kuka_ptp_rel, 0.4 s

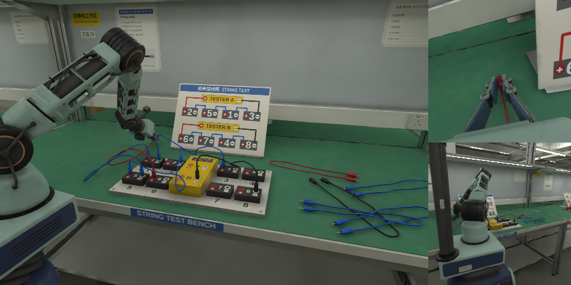R joints 28 55 42 109 -160 33 -52, 714 83 893, 80 15 -58, 19 -98 1, 12. Torso joints 351. Base. Camera -314 -651 1357, 86 36 -37, 38 -92 -1

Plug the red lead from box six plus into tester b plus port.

PTP_REL {A1 -16.72, A2 -18.29, A3 -13.91, A4 -2.04, A5 45.53, A6 -7.55, A7 -15.53}
GRIP(0.0)
